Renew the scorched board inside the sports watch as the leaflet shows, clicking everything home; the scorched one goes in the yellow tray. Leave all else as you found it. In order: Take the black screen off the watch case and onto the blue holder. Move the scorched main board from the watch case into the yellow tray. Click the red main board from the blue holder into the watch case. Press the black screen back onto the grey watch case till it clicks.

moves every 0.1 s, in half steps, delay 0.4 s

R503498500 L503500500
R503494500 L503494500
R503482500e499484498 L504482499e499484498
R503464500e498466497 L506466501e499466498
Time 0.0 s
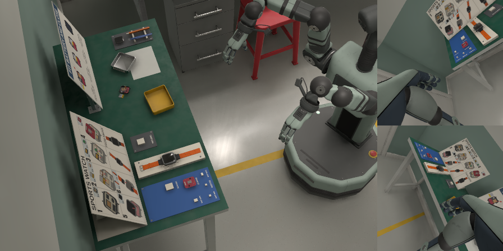C559 R530869553500600500426500433081t513490603i518589604m503590605r489590602e608828562 L572849453499600500574501568080t513510603i518411604m503411605r489410602e645848477

R504450499e497456500 L506452501e500458500
R504448499e498458504 L503448500e500458503
R503452500e498460504 L503452500e498460501
R501456502e498460501 L503458500e499462498
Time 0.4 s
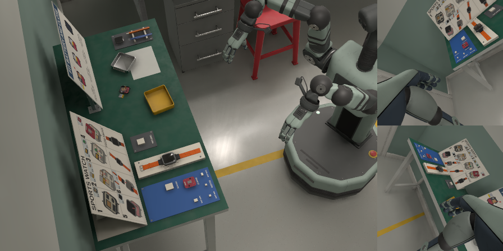C559 R530864554500600499426500433081t513490603i518589604m503590605r489590602e608824562 L572845453499600500574501568080t513510603i518411604m503411605r489410602e645844477

R503458500e499460498 L503460500e499460498
R504458499e498460497 L504460499e499460498
R504466499e498462494 L504466499e499464496
R502480499e498470491 L504480499e498474494
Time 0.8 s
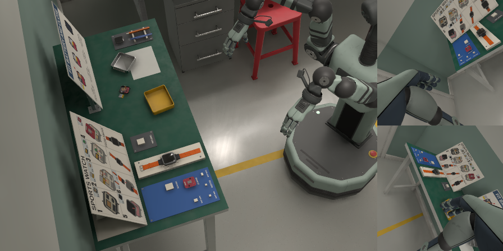C559 R530854554500600499426500433081t513490603i518589604m503590605r489590602e608815563 L572835453499600500574501568080t513510603i518411604m503411605r489410602e646835478

hold
hold
hold
hold
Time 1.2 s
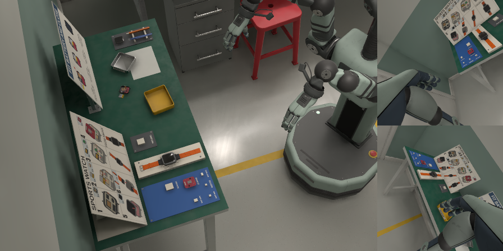C559 R530847553500600499426500432081t513490603i518589604m503590605r489590602e608807562 L572828453499600500574501567080t513510603i518411604m503411605r489410602e645827477

hold
B502500499
B508499496
B515498492
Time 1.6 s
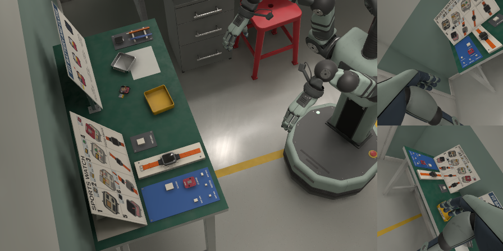C559 R530847553500600500426500433081t513490603i518589604m503590605r489590602e608807562 L572828453499600500574501568080t513510603i518411604m503411605r489410602e645827477

B523497488
B530496485
L500500500 B537496481
B542495478
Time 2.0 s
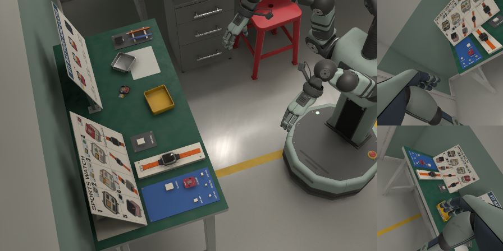C559 R528847554500600499425500433081t513490603i518589604m503590605r489590602e606807561 L569828452499600500575501567080t513510603i518411604m503411605r489410602e642827475

B547494475
R504498502 B551493474
B554493472
B557492470
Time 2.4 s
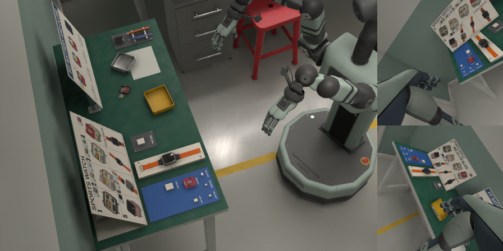C559 R513847552500600500421500438081t513490603i518589604m503590605r489590602e593807556 L548828448499600500579501562080t513510603i518411604m503411605r489410602e625827468

B558492470
B558492470
B557492470
B555492471
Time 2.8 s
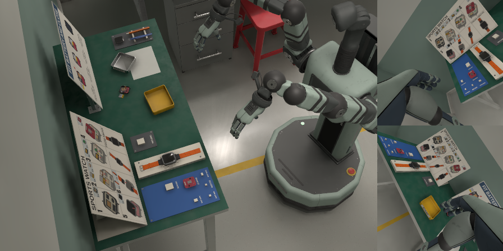C559 R494847552500600500416500446081t513490603i518589604m503590605r489590602e575807549 L519828446499600500584501554080t513510603i518411604m503411605r489410602e598827459

B552493473
B549494475
B544494477
B539495479
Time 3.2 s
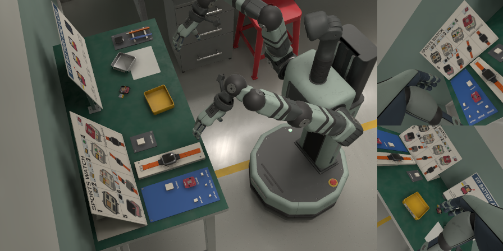C559 R476847554500600499412500452081t513490603i518589604m503590605r489590602e554806544 L492828446499600500588501548080t513510603i518411604m503411605r489410602e569827452

B533496483
B526497486
B518498490
B511499494
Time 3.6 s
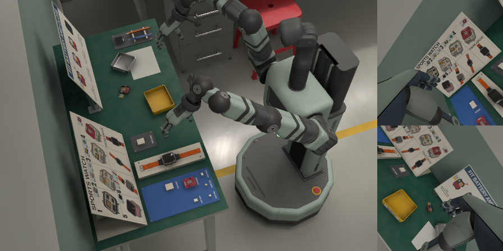C559 R458847558500600499409500459081t513490603i518589604m503590605r489590602e537806541 L466828449500600500591500541080t513510603i518411604m503411605r489410602e546827449

hold
hold
hold
hold
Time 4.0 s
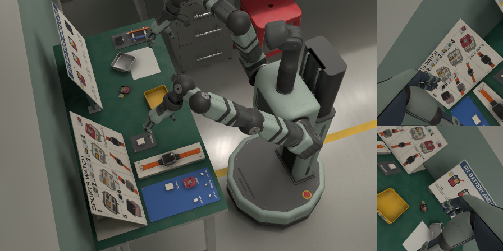C559 R453847559500600499408500462081t513490603i518589604m503590605r489590602e530806540 L458828450499600500592500538080t513510603i518411604m503411605r489410602e536826448

hold
hold
Rr500498500 L504498499
Ri501500500m501500500r500479500
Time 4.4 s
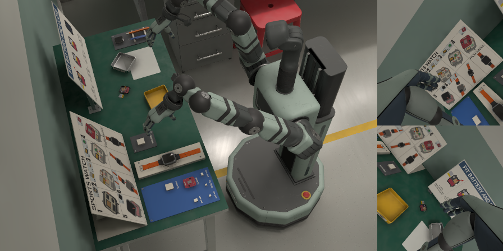C559 R454847559500600499408500462081t513490603i518589604m503590605r489590602e530806540 L459828450499600500592501538080t513510603i518411604m503411605r489410602e535827448

Ri502500500r501454487
Rm502500500r502450465
Rr502466454
Rr501489468
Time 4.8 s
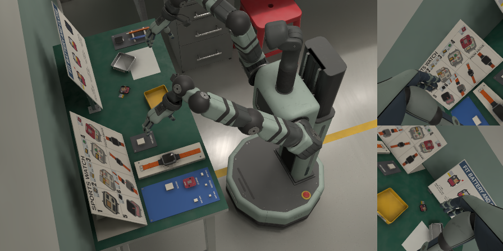C559 R453847559500600499408500462081t513490603i518589604m503590605r489584603e530806540 L458828450499600500592501538080t513510603i518411604m503411605r489410602e535827448

Rr501498485
Rr500500495
Lt501500500i500499500
Rr500500499 Lt517490502i501494498m500497500r500499500
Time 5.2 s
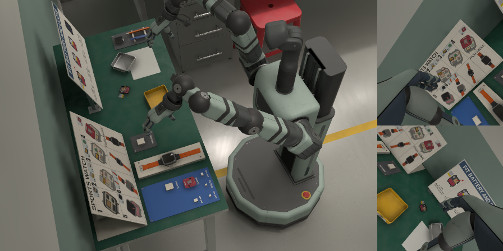C559 R453847559500600499408500462081t513490603i520589604m505590605r491534560e530806540 L458828450499600500592501538080t513510603i518411604m503411605r489410602e535827448

Lt542465496i502486493m500488497r499493498
Lt550440481i504474483m500473491r498487494
Lt530424465i504476482m500468484r497477487
Lt496432462m500474484r497477484
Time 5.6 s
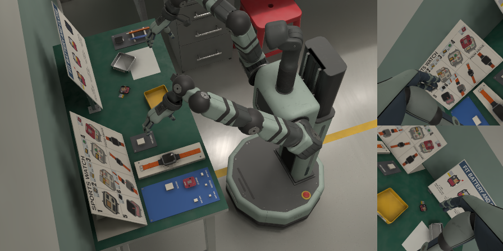C559 R453847559500600499408500462081t513489603i520589604m505590605r491534555e530806540 L458828450499600500592501538080t516509604i518410604m503410605r489410602e535827448

Lt481456475i501493493m500488491
Lt485481488m500495495
Lt493496499i501501501m500506505r499500500
Lt496506508i501511510m501548519r501522514
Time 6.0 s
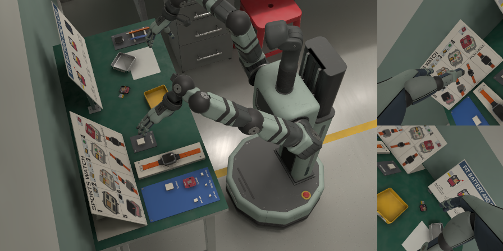C559 R453847559500600499408500462081t513489603i520589604m505590605r492534556e530806540 L458828450499600500592501538040t565434575i522384587m503377591r487387591e535827448

Lt491512513i502519515m501586498r504567511
Lt483516513i501523514m501582463r506585477
Lt481514508m501547449r505562453
Lt487506502i500509504r502525456
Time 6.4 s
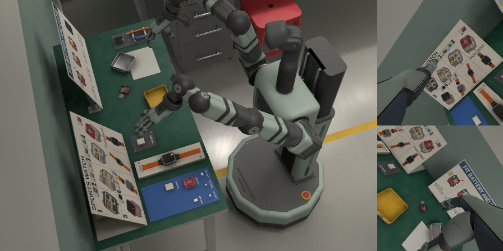C559 R453847559500600499408500462081t513489603i520589604m505590605r492534556e530806540 L458828450499600500592501538012t547418569i523388590m504400604r486393594e535827448

Lt495502499
Lt499503501m500500495
Lt500503501r500499496
Le516482508
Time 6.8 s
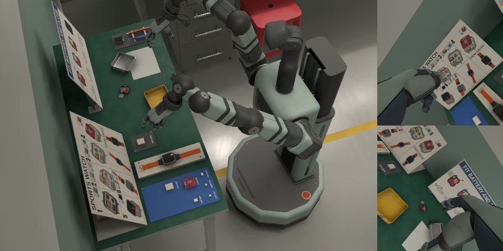C559 R453847559500600499408500462081t513489603i520589604m505590605r492534556e530806540 L458828450499600500592501538000t529432579i524407601m505466558r492469558e535827448

Lr500499497e531466521
Le535466526
Le531474527
L503500498e528478526
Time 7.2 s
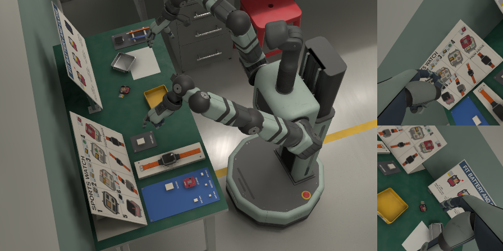C559 R453847559500600499408500462081t513489603i520589604m505590605r492534556e530806540 L458828450500600500592500538000t528434579i524408602m505466553r491468550e537825448

Le525482523
Le520486520
L504498499e517490515
Le513492513
